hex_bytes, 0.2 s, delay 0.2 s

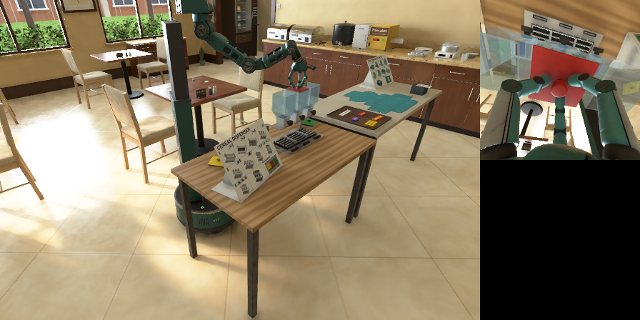R 349 499 1743, 0 100 1, -89 0 -46, 34, tips 0 -26 152, 21 12 151, -21 12 152. Base. Camera 1613, -1 51 86, 100 2 0

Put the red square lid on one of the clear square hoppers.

7FD800786800800800A728007E480383581F8057C68217F9800800800
